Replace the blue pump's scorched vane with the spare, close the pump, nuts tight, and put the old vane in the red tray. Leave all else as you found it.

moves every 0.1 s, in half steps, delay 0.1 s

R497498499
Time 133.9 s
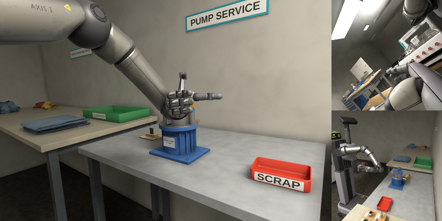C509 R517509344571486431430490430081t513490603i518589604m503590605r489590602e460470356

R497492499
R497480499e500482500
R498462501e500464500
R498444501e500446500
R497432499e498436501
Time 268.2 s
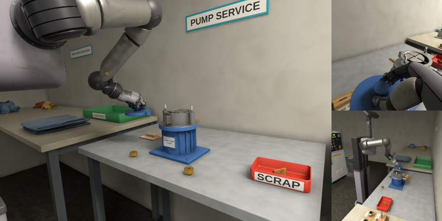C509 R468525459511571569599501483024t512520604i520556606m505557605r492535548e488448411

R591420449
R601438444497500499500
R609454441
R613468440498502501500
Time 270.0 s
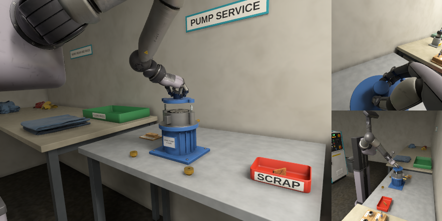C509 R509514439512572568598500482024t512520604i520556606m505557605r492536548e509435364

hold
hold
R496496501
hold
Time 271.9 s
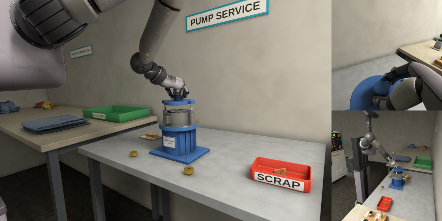C509 R510515439511574567599498486024t512520605i519556605m505556605r492537547e509435366

R496500501
R498502501
R497506499
R497508499
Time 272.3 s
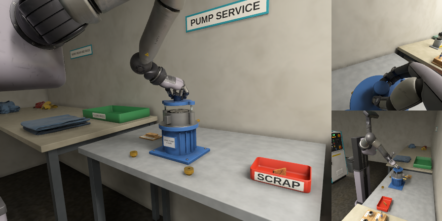C509 R510516439512574566599498484024t512520605i519556605m505556605r492537547e509435367

R497516499
R497524499
R497528499
R496528499
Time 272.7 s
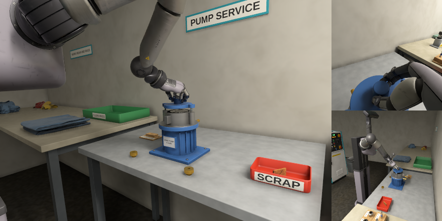C509 R510519439512574566599498484024t512520605i519556605m505556605r492537547e509437368

R496520499
hold
hold
hold
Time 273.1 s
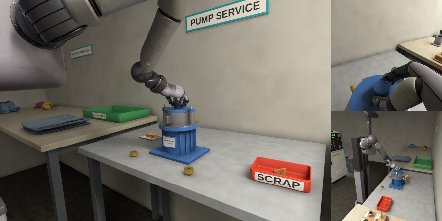C509 R509523439512574566599498484024t512520604i519556605m505556605r492537547e510440370

R498498501
hold
R498500501t501508498i500495499m500496498
R498500501500502500500t499500500i500500501m500499500
Rt500499500i500502500m500502500
R498498501500500500500t500498500i500503500m500503500
R498490501t500497500i500504499m500504500
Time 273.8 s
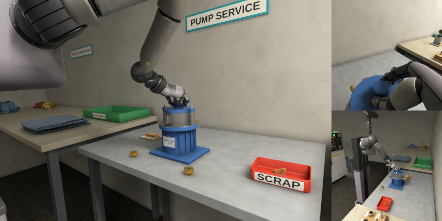C509 R510523439512574566599499484027t512518605i519557606m505558605r492537547e510440371

R498472501t500493500i500508500m500508500r500499502
R497452505492490501500t500492500i500510500m500509500r500499504
R492434513482474502500t500494500r500499504
R473428528468450500500r500499505
